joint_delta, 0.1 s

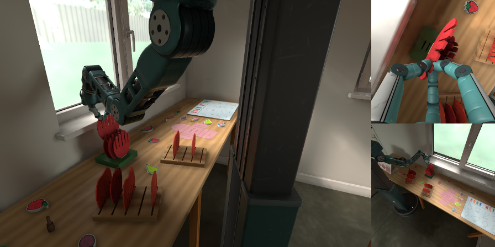R joints 44 42 74 0 -72 149, 482 -448 1004, -13 -33 -94, -94 34 1, 0, tips 0 -11 152, 6 3 151, -6 4 150. Torso joints 735. Base. Camera 50 452 1353, 4 -92 -38, -100 -5 1

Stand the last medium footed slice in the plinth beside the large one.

R500477446500579499513t500522487i478487483m520489485 B500500500
